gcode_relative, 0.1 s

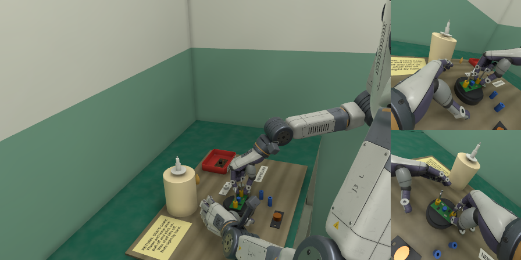R 450 -92 61, -2 21 -98, 96 27 3, 1, tips 15 35 124, 16 58 126, 6 45 63, -10 43 56, -22 42 50. L 456 -2 49, -1 -87 -50, -97 13 -20, 96, tips 15 24 116, 21 -118 116, 5 -119 118, -12 -119 114, -28 -115 94. Base. Camera 181 748 696, 40 -81 -43, -91 -42 -6

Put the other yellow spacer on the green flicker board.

T1 G91 G1 X0.0 Y-0.1 Z-0.8 A0.0 B0.0 C0.0 S0.0
T1 M100 (thumb) -0.9 -7.7 2.6
T1 M100 (index) -1.4 7.5 2.9
